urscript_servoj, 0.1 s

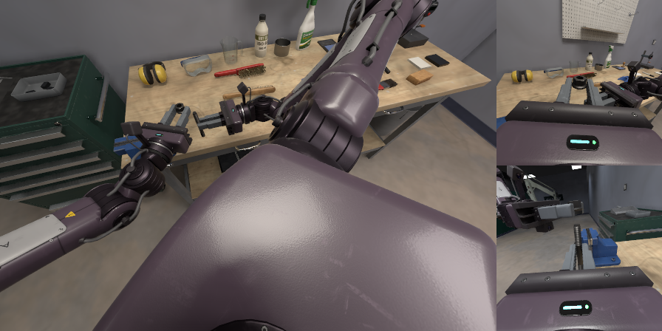R joints 21 108 -84 120 54 38 -102, 390 -317 167, 70 72 -2, 72 -70 -4, 11. L joints 97 4 -123 103 33 -25 -91, 417 -284 235, 31 -95 0, -95 -31 0, 28. Torso joints 748. Camera 85 -62 562, 23 -43 -87, -88 -47 0
servoj([0.3620, 1.8861, -1.4692, 2.1013, 0.9430, 0.6592, -1.7797]) # right
rq_move(229) # right
servoj([1.6880, 0.0745, -2.1466, 1.8032, 0.5822, -0.4320, -1.5834]) # left
rq_move(191) # left
set_torso([0.748])

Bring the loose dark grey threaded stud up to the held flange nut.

servoj([0.3718, 1.8431, -1.4099, 2.1255, 0.8768, 0.6035, -1.8447]) # right
rq_move(254) # right
servoj([1.6878, 0.0744, -2.1469, 1.8041, 0.5836, -0.4324, -1.5848]) # left
rq_move(253) # left
